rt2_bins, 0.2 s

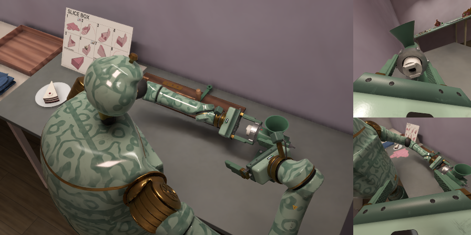R 343 -215 1245, -9 90 -43, 99 11 1, 110. L 542 -11 1011, 47 -89 -1, -74 -39 -55, 70. Base. Camera -89 -749 2119, 28 63 -72, 87 -49 -9

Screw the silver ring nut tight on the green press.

0 128 128 128 128 128 128 0 128 128 128 129 126 130 117 128 128 128
